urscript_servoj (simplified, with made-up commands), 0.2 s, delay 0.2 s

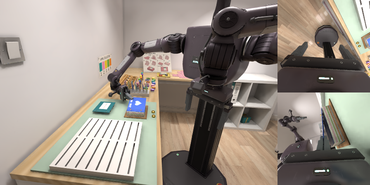R joints 61 75 -111 70 -60 90 -101, 316 -367 72, 0 99 -15, -14 -15 -98, 1. L joints 122 45 -115 117 -76 29 159, 397 161 222, -15 -10 -98, -1 -99 10, 110. Torso joints 717. Base. Camera 839 348 465, -59 -72 -36, -78 63 3
right: servoj([1.0649, 1.3104, -1.9354, 1.2153, -1.0482, 1.5638, -1.7615])
right: rq_move(252)
left: servoj([2.1218, 0.7840, -2.0127, 2.0393, -1.3207, 0.4975, 2.7720])
left: rq_move(0)
set_torso([0.717])
set_base([0.000, 0.000, 0.0000])

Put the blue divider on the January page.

right: servoj([1.0532, 1.3087, -1.9264, 1.2121, -1.0465, 1.5627, -1.7624])
right: rq_move(203)
set_base([0.000, 0.000, -0.0001])
